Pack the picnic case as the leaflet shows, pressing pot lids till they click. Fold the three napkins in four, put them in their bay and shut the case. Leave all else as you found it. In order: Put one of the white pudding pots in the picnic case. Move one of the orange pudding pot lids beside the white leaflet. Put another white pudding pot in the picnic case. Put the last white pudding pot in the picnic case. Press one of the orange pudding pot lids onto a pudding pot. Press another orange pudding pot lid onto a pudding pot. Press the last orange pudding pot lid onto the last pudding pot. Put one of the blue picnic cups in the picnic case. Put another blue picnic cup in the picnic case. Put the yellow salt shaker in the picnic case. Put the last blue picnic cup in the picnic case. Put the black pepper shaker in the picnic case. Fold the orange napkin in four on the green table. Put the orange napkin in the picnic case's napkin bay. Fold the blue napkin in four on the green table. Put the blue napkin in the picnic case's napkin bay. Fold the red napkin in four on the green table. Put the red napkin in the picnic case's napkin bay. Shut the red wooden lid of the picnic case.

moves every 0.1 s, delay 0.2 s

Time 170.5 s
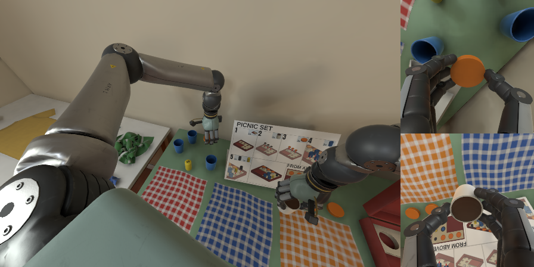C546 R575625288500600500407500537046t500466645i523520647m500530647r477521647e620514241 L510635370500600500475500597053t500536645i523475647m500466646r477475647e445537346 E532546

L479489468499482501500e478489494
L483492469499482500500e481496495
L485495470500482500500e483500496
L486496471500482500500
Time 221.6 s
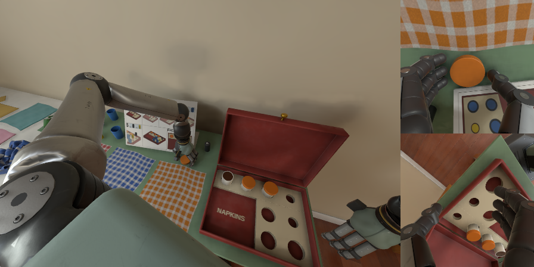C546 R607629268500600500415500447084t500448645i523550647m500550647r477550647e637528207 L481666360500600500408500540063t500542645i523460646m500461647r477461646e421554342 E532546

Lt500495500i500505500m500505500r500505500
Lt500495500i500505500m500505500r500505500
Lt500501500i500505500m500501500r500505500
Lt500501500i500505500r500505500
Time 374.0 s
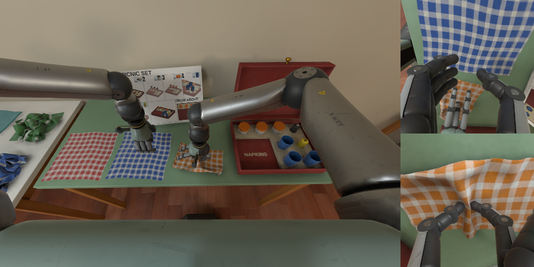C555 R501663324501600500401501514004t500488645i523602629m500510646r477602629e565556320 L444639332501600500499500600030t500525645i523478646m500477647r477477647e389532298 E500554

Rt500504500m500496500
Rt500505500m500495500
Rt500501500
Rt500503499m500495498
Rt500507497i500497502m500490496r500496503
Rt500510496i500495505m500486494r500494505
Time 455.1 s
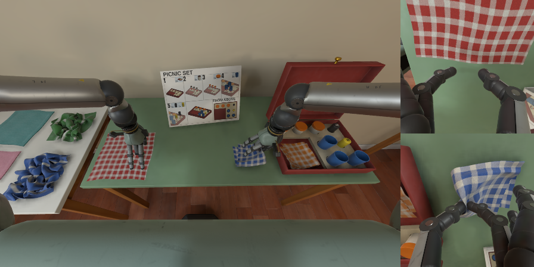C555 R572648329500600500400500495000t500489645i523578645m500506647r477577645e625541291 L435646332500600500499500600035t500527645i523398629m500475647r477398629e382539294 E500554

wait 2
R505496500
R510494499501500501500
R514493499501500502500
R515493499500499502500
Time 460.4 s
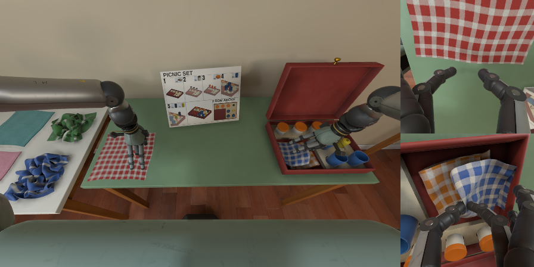C555 R627649331480598500402480499000t500489645i523578645m500506647r477577645e643548262 L435647332500600500499500600035t500527645i523398629m500475647r477398629e382540294 E500554

R510504499
R510504499
R510504499
R510505499500500499500
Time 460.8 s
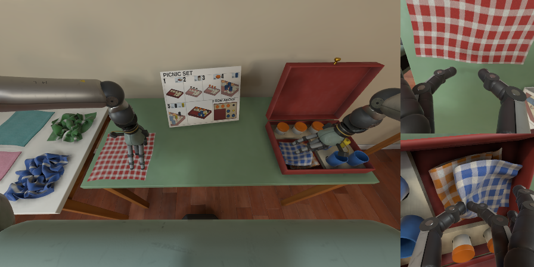C555 R632651331479598500402479499000t500489645i523578645m500506647r477577645e642548263 L435647332500600500499500600035t500527645i523398629m500475647r477398629e382540294 E500554

R509505499
R509505499500500498500
R509506499
R508506499500500498500
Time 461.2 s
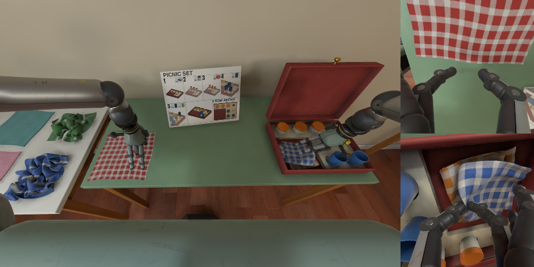C555 R636654331480598500402480499000t500489645i523578645m500506647r477577645e642549265 L435647332500600500499500600035t500527645i523398629m500475647r477398629e382540294 E500554

R507506499500500498500
R506505499501500497500e499506501
R504503499
hold
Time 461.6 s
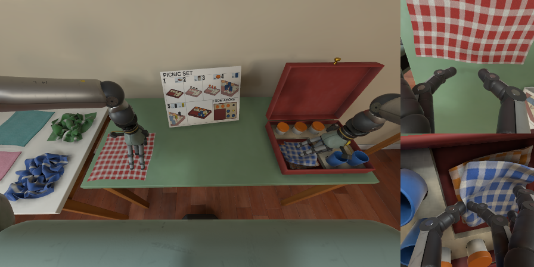C555 R640657331483599500401483499000t500489645i523578645m500506647r477577645e641551265 L435647332500600500499500600035t500527645i523398629m500475647r477398629e382540294 E500554

hold
hold
Rm500488494
R498498499500500499500t500504498i500506497m500494497r500507497
Rt500495499i500514492m500506499r500517491
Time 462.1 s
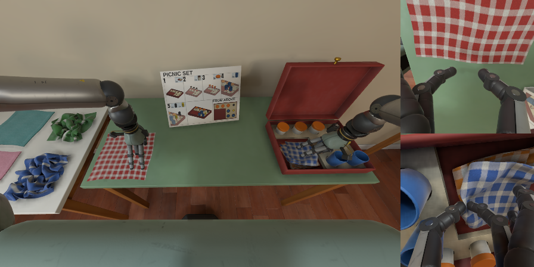C555 R641657331484599500401484499000t500489645i523578645m500506647r477577645e641551265 L435647332500600500499500600035t500527645i523398629m500475647r477398629e382540294 E500554

R499497499500500499500t500489500i500519489m500514500r500519489
Rt500488500m500516500r500516489
R499498499500500499500i500511492m500512501r500511491
R499498498t500496500i500507494m500505500r500507494
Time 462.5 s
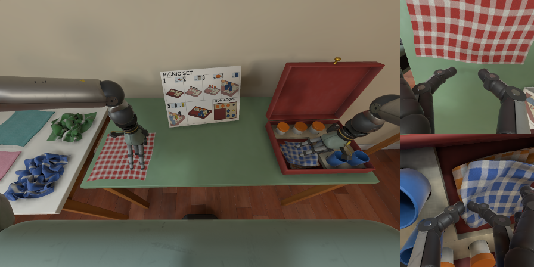C555 R641657331486599500401486499011t500484645i523593637m500513646r477593637e641551265 L435647332500600500499500600035t500527645i523398629m500475647r477398629e382540294 E500554

R499497499500500499500
R498498499500500499500
R498498499500500499500
Ri500501499
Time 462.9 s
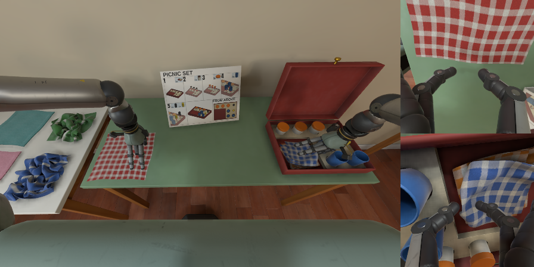C555 R641656331487599500401487499025t500478645i523601630m500521646r477602630e641550265 L435647332499600500499500600035t500527645i523398629m500475647r477398629e382540294 E500554

hold
hold
R498493499500500499500
R497487499500500498500
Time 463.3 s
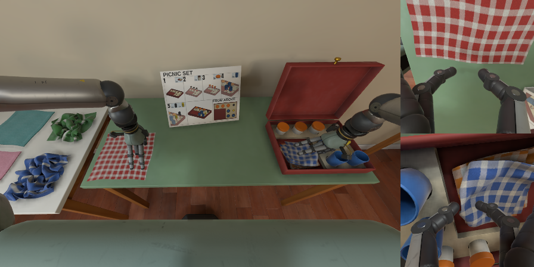C555 R641656331487599500401487499025t500478645i523602629m500521646r477602629e642550265 L435647332500600500499500600035t500527645i523398629m500475647r477398629e382540294 E500554

R496482499500500498500
R494480498500500497500
R492480499500500497500
R490481499500500497500
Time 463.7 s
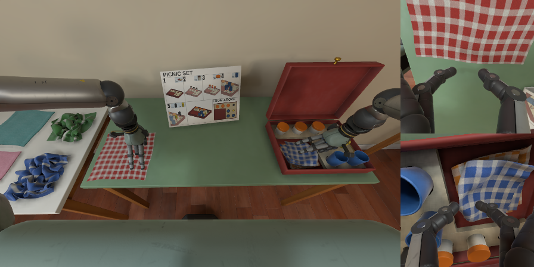C555 R639650331491600500400491499025t500478645i523603629m500521646r477602629e642549262 L435647332499600500499500600035t500527645i523398629m500475647r477398629e382540294 E500554

R489481499500500497500
R488482498500500497500
R487483498500500497500
R487483498500500497500
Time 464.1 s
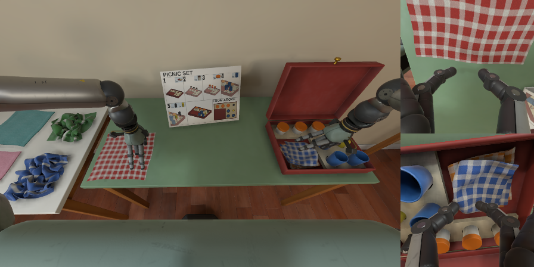C555 R635642331495600501400495499025t500478645i523603629m500521646r477602629e643547260 L435647332500600500499500600035t500527645i523398629m500475647r477398629e382540294 E500554

R489485499500500497500
R492490499
R495494499499500499500
hold
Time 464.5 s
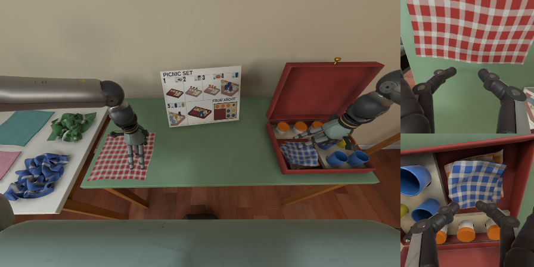C555 R631636331499600501400499499025t500478645i523603629m500521646r477602629e643546260 L435647332500600500499500600035t500527645i523398629m500475647r477398629e382540294 E500554

hold
hold
R499499499500497500500
R498500500500495500500
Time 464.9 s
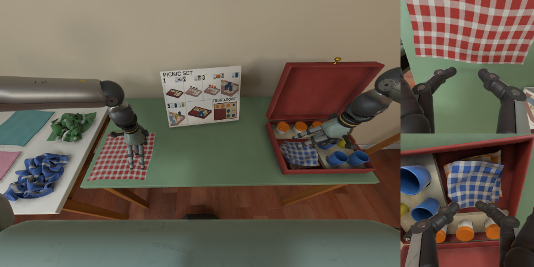C555 R631636331500600500400500499025t500478645i523603629m500521646r477602629e643546261 L435647332500600500499500600035t500527645i523398629m500475647r477398629e382540294 E500554

R497500501500492500500
R496501501499489500500
R496502501499487500500
R495502502499484501500
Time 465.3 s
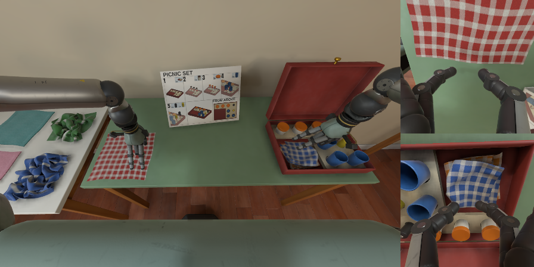C555 R630636331500600499401500487025t500478645i523603629m500521646r477602629e642545262 L435647332500600500499500600035t500527645i523398629m500475647r477398629e382540294 E500554

R495502502499483501500
R495502502499483500500e495495511
R495502502499483500500
R494502503499482500500
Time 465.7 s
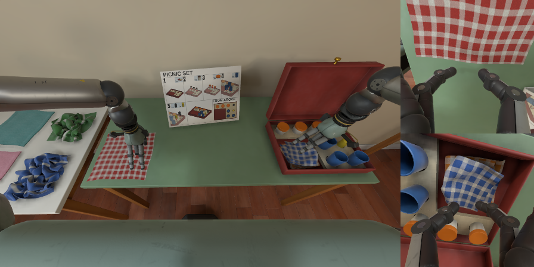C555 R628638332499600497407498463025t500478645i523603629m500521646r477602629e641544265 L435646332499600500499500600035t500527645i523398629m500475647r477398629e382540294 E500554

R495503502498482500500
R495503502498483500500
R495502502499483501500
R495502502499483501500
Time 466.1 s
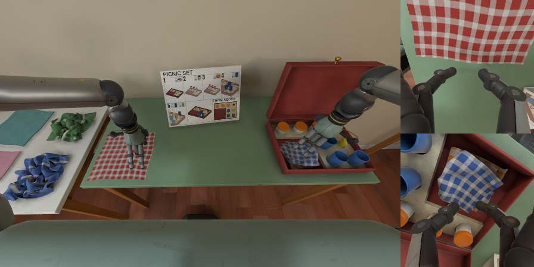C555 R626639334500600495421496439025t500478645i523603629m500521646r477602629e639543269 L435646332500600500499500600035t500527645i523398629m500475647r477398629e382539294 E500554

R495504503499483501500
R494506503499483501500
R494508503499482501500
R495509503498483501500
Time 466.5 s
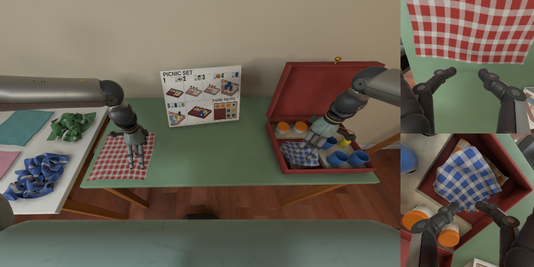C555 R624641335499600493439494421025t500478645i523603629m500521646r477602629e638543273 L435646332500600500499500600035t500527645i523398629m500475647r477398629e382539294 E500554

R494510504498483501500
R494511504499483502500e492499514
R494511503499483502500
R494510504499483501500
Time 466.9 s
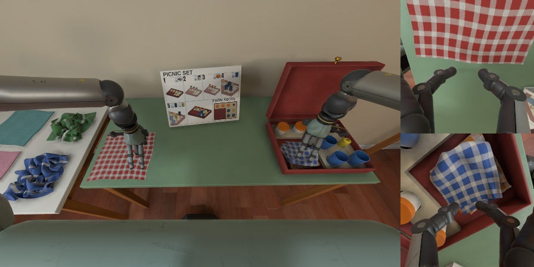C555 R622646337499599490462490408025t500478645i523603629m500521646r477602629e635544278 L435646332500600500499500600035t500527645i523398629m500475647r477398629e382539294 E500554

R494510503498483501500
R494509503499484502500
R495508503499487501500
R496506502499489501500
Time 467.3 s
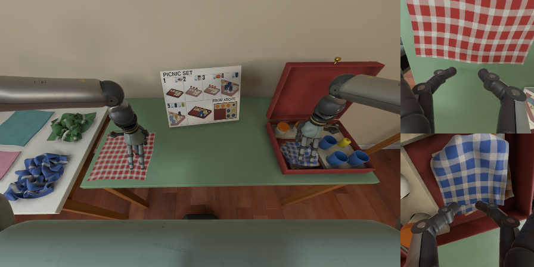C555 R620651339500599487488487402025t500478645i523603629m500521646r477602629e632545283 L435647331500600500499500600035t500527645i523398629m500475647r477398629e382540294 E500554

R497504501499492501500
R498503500500495500500
hold
R499499499500499500500
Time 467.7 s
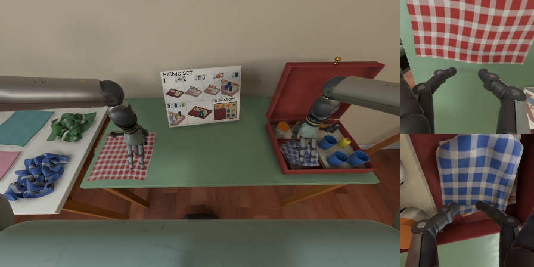C555 R618654340500599486500486401025t500478645i523603629m500521646r477602629e629545286 L435647331500600500499500600035t500527645i523398629m500475647r477398629e382540294 E500554

hold
R500499499
hold
R500501499
R500503500
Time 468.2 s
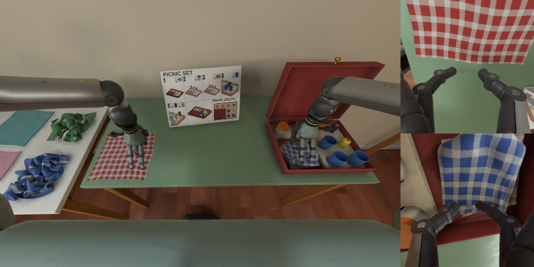C555 R618654340500599486501486401025t500478645i523603629m500521646r477602629e629546286 L435646331500600500499500600035t500527645i523398629m500475647r477398629e382540294 E500554

R500504501
R501503501
R501503501
R500504500
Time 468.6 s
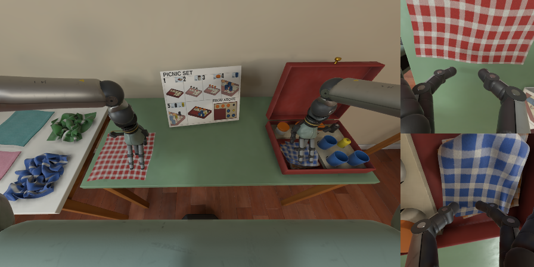C555 R619656341500599486501486401025t500478645i523603629m500521646r477602629e629546287 L435646331500600500499500600035t500527645i523398629m500475647r477398629e382540294 E500554

R500504500
R500504500
R500504500
R499503499e500508502
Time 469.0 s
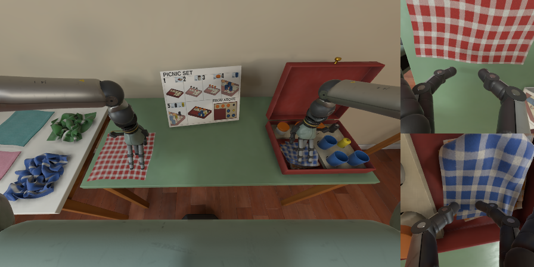C555 R619658341500599486501486401025t500478645i523603629m500521646r477602629e628548288 L435646331500600500499500600035t500527645i523398629m500475647r477398629e382540294 E500554

R498502498500499500500
R497501496500497500500
R495500497500496501500
R495499497500496501500
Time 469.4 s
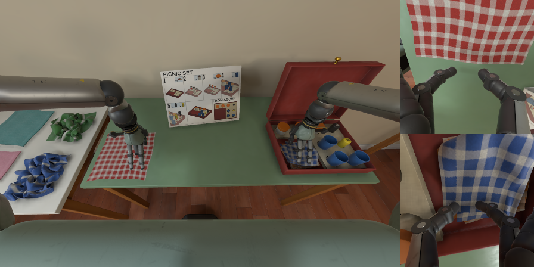C555 R618659341500599486504486401025t500478645i523603629m500521646r477602629e628549288 L435646331500600500499500600035t500527645i523398629m500475647r477398629e382539294 E500554

R495499497500496500500
R496499497500497500500
R497499498
R499499499501499500500
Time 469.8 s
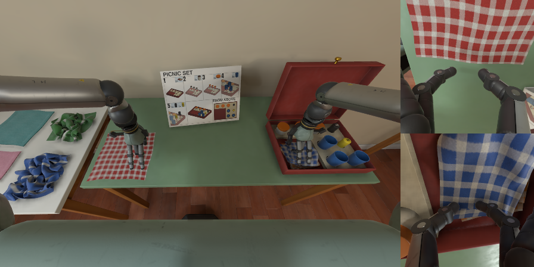C555 R616659340500599486509486401025t500478645i523603629m500521646r477602629e628549288 L435646331500600500499500600035t500527645i523398629m500475647r477398629e382539294 E500554

hold
R500499499500500500500
hold
hold
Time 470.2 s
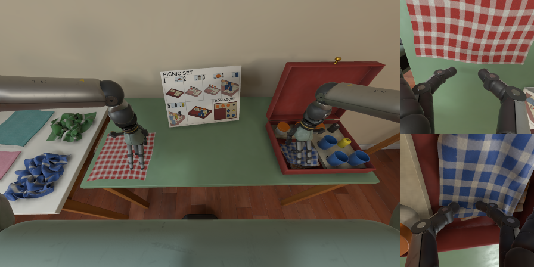C555 R616659340500599486510486401025t500478645i523603629m500521646r477602629e629549287 L435646331500600500499500600035t500527645i523398629m500475647r477398629e382539294 E500554

R501499500500501500500
R502499502501502500500
R503499503
R504499502500501500500
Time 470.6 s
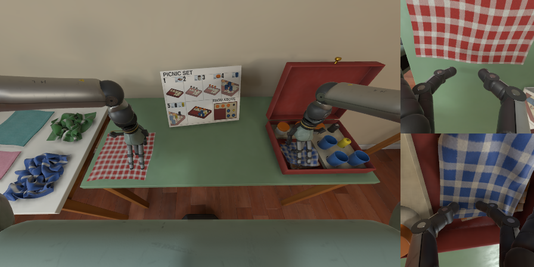C555 R617659341500599487508487401025t500478645i523603629m500521646r477602629e628549288 L435646331500600500499500600035t500527645i523398629m500475647r477398629e382539294 E500554

R503499502500502500500
R503499502501502499500
R503499502501502499500
R503500502
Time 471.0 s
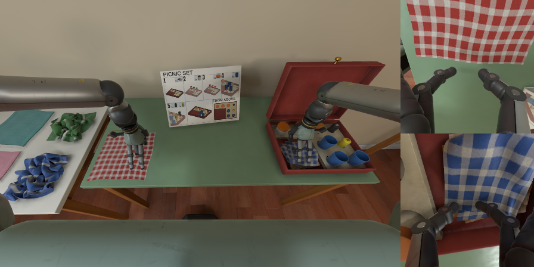C555 R619660342500599487506487401025t500478645i523603629m500521646r477602629e628550288 L435646331500600500499500600035t500527645i523398629m500475647r477398629e382539294 E500554

R501503501
R499504499
R497502498501498500500
R496500497501497501500
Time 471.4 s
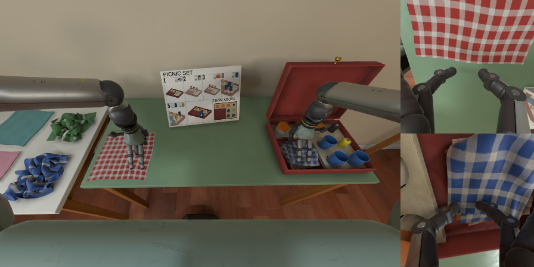C555 R619661343500599487505487401025t500478645i523603629m500521646r477602629e627550289 L435646331500600500499500600035t500527645i523398629m500475647r477398629e382539294 E500554

R495500496500497501500
R495500496500496500500t500499500
R494500496500496500500
R495500497500496501500
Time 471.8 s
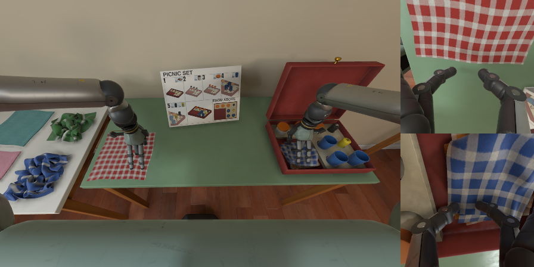C555 R618661342500599488510488401025t500478645i523603629m500521646r477602629e628550288 L435646332500600500499500600035t500527645i523398629m500475647r477398629e382539294 E500554

R496499498
R498499498m500501501
hold
hold
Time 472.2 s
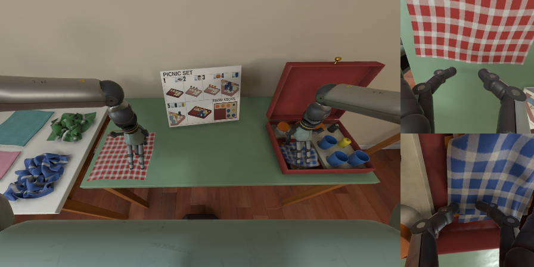C555 R617661342500599488513488402026t500477645i523603629m500521647r477602629e628550288 L435646331500600500499500600035t500527645i523398629m500475647r477398629e382539294 E500554

hold
hold
R500500498
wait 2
R500494499m500501500
R499486498
R498478498500501500500
R496471497501502500500
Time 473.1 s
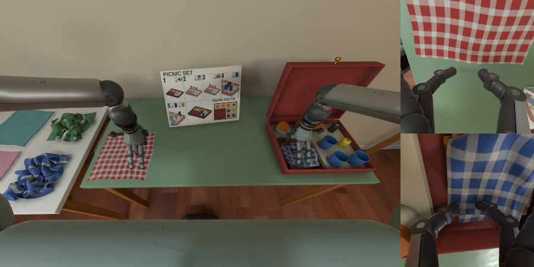C555 R617659341500599488514488402026t500477645i523603629m500521647r477602629e629549287 L435646331500600500499500600035t500527645i523398629m500475647r477398629e382539294 E500554

R491466496502503499500
R485462494503504499500m500499500
R477466492504504500500
R470471492504505500500e504488492
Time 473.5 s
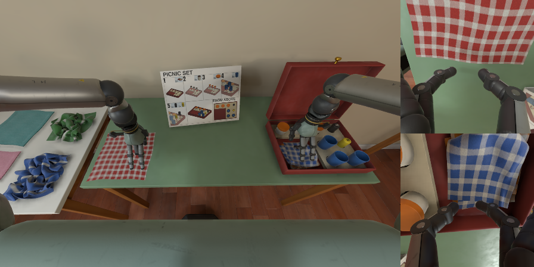C555 R614647340500600491510491401027t500477645i523603629m500522647r477602629e633544281 L435646331500600500499500600035t500527645i523398629m500475647r477398629e382539294 E500554

R464483493503504500500e497492503
R459493495502502500500e493495510
R456498495
R456499495501501501500
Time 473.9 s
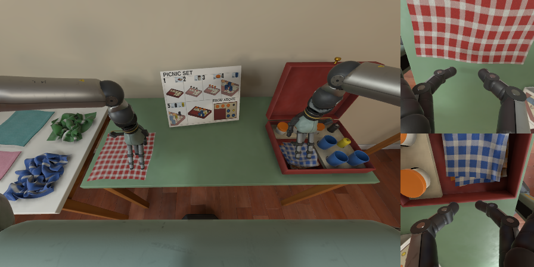C555 R600637337500600496504496400026t500477645i523603629m500521647r477602629e633540280 L435646332500600500499500600035t500527645i523398629m500475647r477398629e382540294 E500554

R455499495
R457499495501500500500
R458499494502500500500
R458499495e481493521
